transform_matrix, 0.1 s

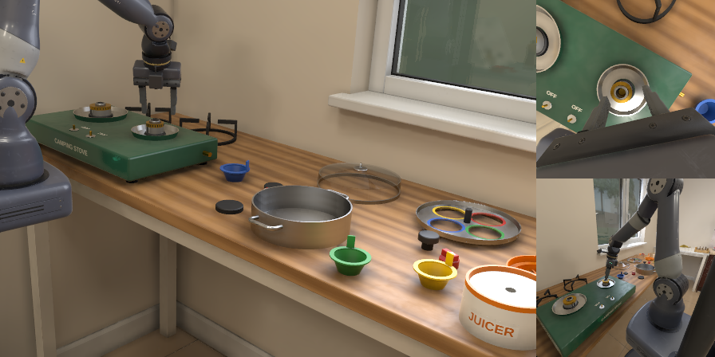R 453 30 991, 18 22 -96, 78 -63 0, 61. Base. Camera -388 -1279 1350, 65 69 -33, 74 -67 5
matrix: 0.605 0.776 0.177 0.453 0.744 -0.631 0.221 0.030 0.283 -0.002 -0.959 0.991; gripper: 0.061
base: 0.000 0.000 0.000

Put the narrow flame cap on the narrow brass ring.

matrix: 0.636 0.753 0.165 0.465 0.730 -0.658 0.185 -0.009 0.248 0.003 -0.969 1.005
